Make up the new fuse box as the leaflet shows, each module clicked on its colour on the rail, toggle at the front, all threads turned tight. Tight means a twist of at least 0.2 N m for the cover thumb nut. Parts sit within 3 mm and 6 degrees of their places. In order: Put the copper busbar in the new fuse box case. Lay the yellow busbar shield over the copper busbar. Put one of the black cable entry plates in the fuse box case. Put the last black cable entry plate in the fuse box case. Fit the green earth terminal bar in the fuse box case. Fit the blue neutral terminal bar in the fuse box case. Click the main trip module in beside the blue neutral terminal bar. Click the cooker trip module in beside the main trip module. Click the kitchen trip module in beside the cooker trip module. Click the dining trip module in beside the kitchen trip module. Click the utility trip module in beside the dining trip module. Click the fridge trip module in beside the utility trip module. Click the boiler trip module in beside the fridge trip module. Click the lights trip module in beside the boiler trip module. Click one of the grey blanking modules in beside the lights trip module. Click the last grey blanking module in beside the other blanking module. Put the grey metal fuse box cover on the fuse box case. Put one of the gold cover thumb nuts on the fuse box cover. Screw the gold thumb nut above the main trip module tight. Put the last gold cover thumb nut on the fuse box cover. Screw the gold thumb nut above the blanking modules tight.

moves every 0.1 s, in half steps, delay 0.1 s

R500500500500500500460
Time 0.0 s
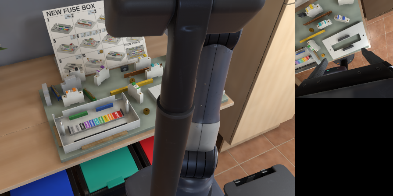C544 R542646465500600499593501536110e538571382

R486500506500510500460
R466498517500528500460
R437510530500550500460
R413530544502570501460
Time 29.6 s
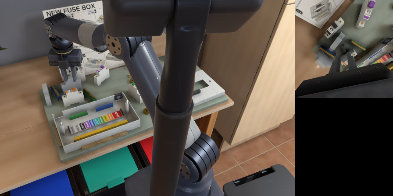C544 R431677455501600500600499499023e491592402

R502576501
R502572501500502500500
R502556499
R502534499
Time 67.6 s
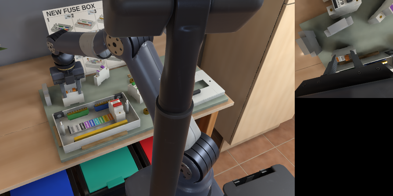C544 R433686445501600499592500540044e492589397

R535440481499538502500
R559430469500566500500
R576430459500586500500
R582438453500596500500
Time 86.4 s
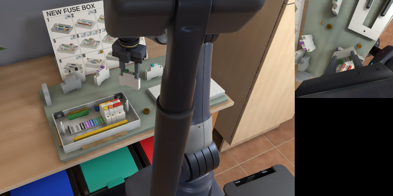C544 R487663449501600500596499472044e525572382

R463474454500396500500
R461478454498396499500
R461482455498396499500
R461486455498396499500
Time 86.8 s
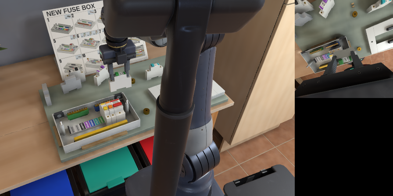C544 R480658440501600500592499540044e526570376

R461490455498396499500
R461492455498398499500
R461494455498396501500
R463500456499396502500
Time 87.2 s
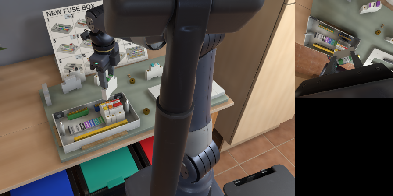C544 R469656429501600499527500596044e526570373

R464512458500400500500
R465528461498408499500
R480566476498442501500
R494598492499480502500
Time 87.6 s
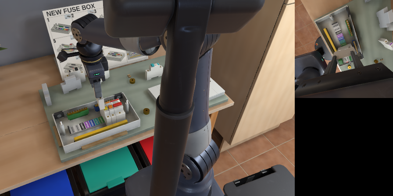C544 R462659421501600499463501593044e523570372

R502590501
R504560501
R504528499
hold
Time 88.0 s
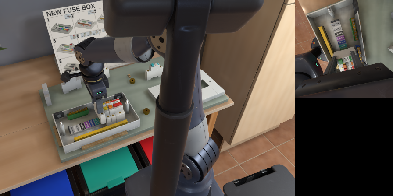C544 R461678420501600499455501589044e517572377

R502498501
hold
R502500501
R504506501
R506512502
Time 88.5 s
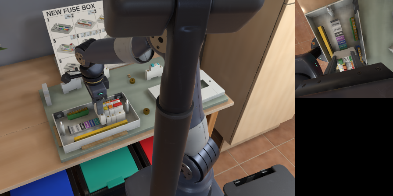C544 R461678420501600499455501590044e517572377

R506510502
R504508501
R502506501
R502508501
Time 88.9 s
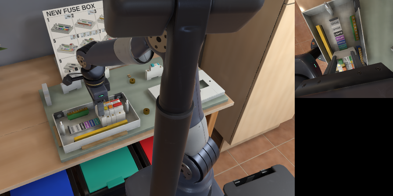C544 R462681421500600499455501589044e516573378

R502510499
R502512499
R502514499
R502516501
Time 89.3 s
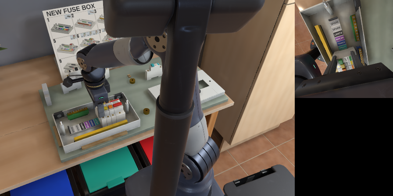C544 R462683421500600500455501589044e515573379

R502522501
R502526501
R502520501500500500500
hold
hold
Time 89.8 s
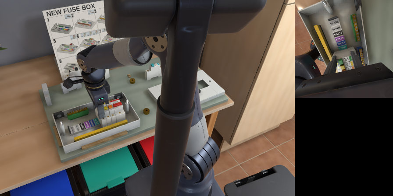C544 R462684421500600499455501589044e514573379

R502510501
R502502501
R502500501
R502500501500500500510
R502500501500500500509
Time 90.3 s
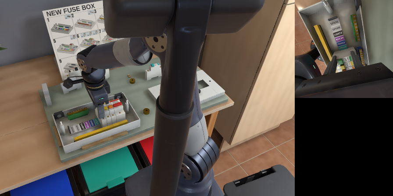C544 R462684421500600499455501589045e514573379

hold
hold
R502496499
R501480498
R502458501
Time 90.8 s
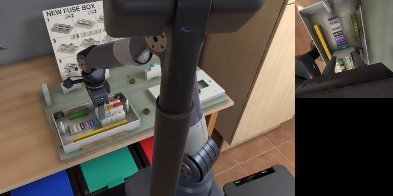C544 R462684421501600499455501589053e514573379

R508428509500506500500
R517410521500514500500
R541426553500534500500
R563458585500554500506
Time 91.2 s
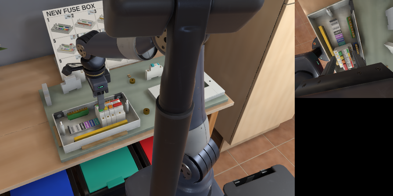C544 R463670423500600499460501592053e521571375

R577478603500566500500
R578490606501568498500
R578496606501568498500
R577500607502568499500
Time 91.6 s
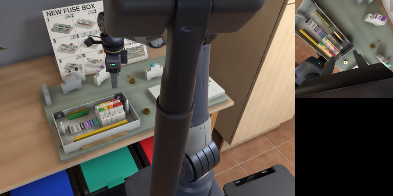C544 R478663443500600499504501600059e523572380

R578504606502568499500
R579510608502570501500
R580514606502568501500
R578520604500566500500
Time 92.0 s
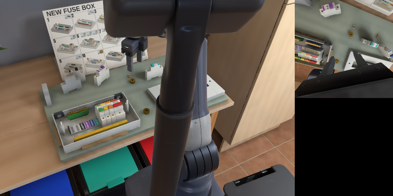C544 R495664466500600499553501585059e524575393

R573530600501564498500
R566540590502558499500
R541546553502536501500
R517546521502514501500
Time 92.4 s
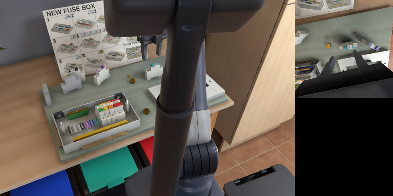C544 R510670488500600499586500551059e527583410

R503530503
R501510498
hold
hold
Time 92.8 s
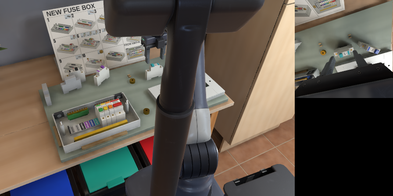C544 R512676491500600500589500546059e527586413

hold
R501500498
R499500498
hold
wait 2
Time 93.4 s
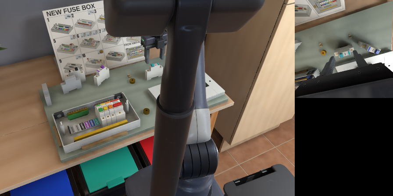C544 R512676490500600500589500546059e527586413

R501524498
R501548498
R501548498
R501528498
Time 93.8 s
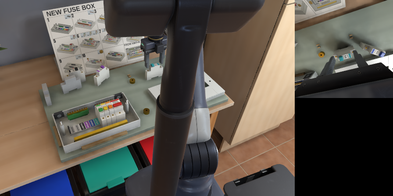C544 R512682490500600500589500546059e526587415

R501514498
hold
hold
R502498499500500500460
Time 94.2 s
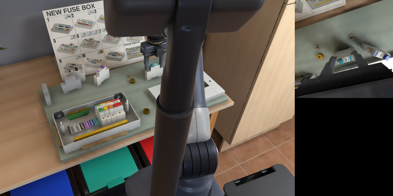C544 R512686490500600500589500546059e526588416

R502498499500500500460
R501498498500500500460
R501498498500500500460
R501498498500500500490
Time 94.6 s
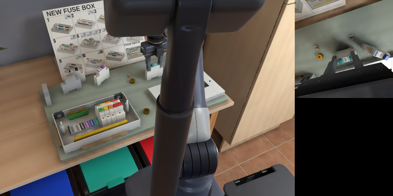C544 R512686490500600500589500546044e526588416

R501498498500500500490
R501498498500500500490
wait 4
R502480499
R498458493500498500500
R480442469500482500500
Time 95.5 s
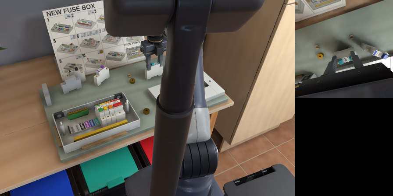C544 R512683490500600500589500546044e526588416

R456436442500464500500
R440438418500452500500
R433446406498444499500
R430456403498442499500
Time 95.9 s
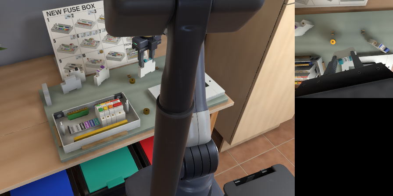C544 R501670477500600500572500569044e525580404

R428460402500440500500
R427464400500438500500
R427468400498438499500
R427474400498438499500
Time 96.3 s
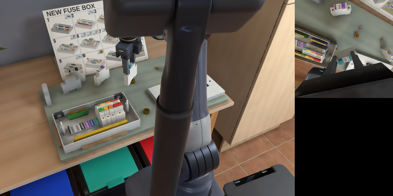C544 R485662456501600500534499594044e523574388

R425476399498438501500
R425480399498438501500
R425486397498436499500
R425502399498438499500
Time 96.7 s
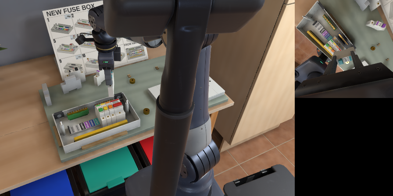C544 R469658434501600500487500599044e523571376

R430522409498444501500
R458560444498464501500
R485594479
R498588499499498502500
